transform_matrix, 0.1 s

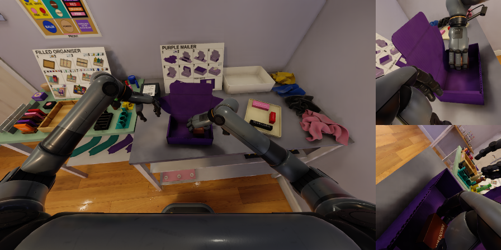R 508 -55 43, 23 0 -97, 2 100 0, 53, tips 17 11 124, 27 80 125, 6 81 125, -16 81 121. L 514 172 150, -14 -9 -99, -55 84 0, 47, tips 17 -15 123, 26 -78 124, 6 -79 125, -15 -79 121. Base. Head 0 53. Camera 125 -1 591, 61 0 -80, 0 -100 0
right matrix: -0.973 0.017 0.231 0.508 0.017 1.000 -0.002 -0.055 -0.231 0.002 -0.973 0.043; gripper: 0.053; thumb: 0.017 0.011 0.124; index: 0.027 0.080 0.125; middle: 0.006 0.081 0.125; ring: -0.016 0.081 0.121
left matrix: -0.823 -0.549 -0.144 0.514 -0.541 0.836 -0.091 0.172 0.170 0.003 -0.985 0.150; gripper: 0.047; thumb: 0.017 -0.015 0.123; index: 0.026 -0.078 0.124; middle: 0.006 -0.079 0.125; ring: -0.015 -0.079 0.121
base: 0.000 0.000 0.000
head: 0.000 0.919

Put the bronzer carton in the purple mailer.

right matrix: -0.972 0.017 0.233 0.507 0.017 1.000 0.000 -0.055 -0.233 0.004 -0.972 0.025; gripper: 0.038; thumb: 0.018 0.030 0.121; index: 0.026 0.068 0.123; middle: 0.006 0.074 0.123; ring: -0.016 0.079 0.121
left matrix: -0.823 -0.549 -0.144 0.514 -0.541 0.836 -0.092 0.173 0.171 0.002 -0.985 0.150
